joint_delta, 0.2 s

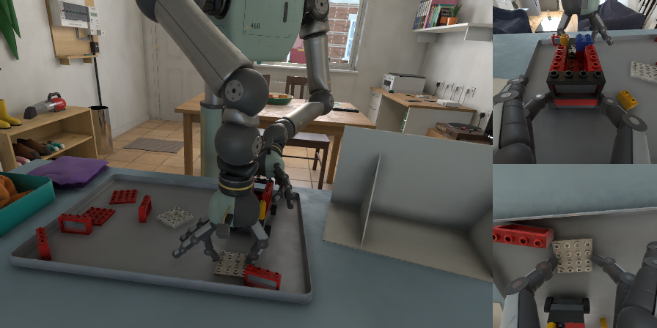R joints 82 38 -121 60 -56 12 -114, 599 -393 28, 0 0 -100, -63 -78 0, 51, tips 0 -35 145, 23 103 129, 0 33 146, -23 103 129. L joints 16 9 -76 88 19 -27 107, 452 -222 48, 62 -65 -43, -74 -67 -7, 58, tips 0 40 145, 23 -77 145, 0 -36 146, -23 -78 145. Torso joints 789. Base. Camera 984 -638 410, -76 52 -38, 54 84 6

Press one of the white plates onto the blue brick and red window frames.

R500500500501500499500501t500500500i500500500m500500500r500499500 L501500499498501499498485t500481495i500499499m500527494r500500500 B500500500
